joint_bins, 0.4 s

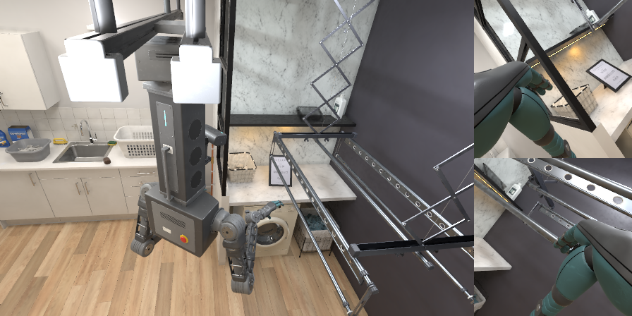R joints -13 19 -6 135 -38 -55 46, 506 -327 1388, 64 -32 -70, 65 -26 72, 96, tips 15 -13 123, 21 106 124, 4 106 125, -13 107 122. L joints -29 -1 -2 131 -3 -24 1, 467 220 1291, 67 0 -75, -75 0 -67, 96, tips 15 12 123, 21 -106 124, 4 -106 125, -13 -107 122. Torso joints 746. Base. Camera -716 -599 2506, 77 36 -52, 46 -89 7

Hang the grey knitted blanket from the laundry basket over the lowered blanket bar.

132 148 124 132 195 117 104 255 128 128 128 128 128 128 128 128 128 128 128 128 128 128 128 128 128 128 128 255 128 128 128 128 128 128 128 128 128 128 128 128 128 128 128 128
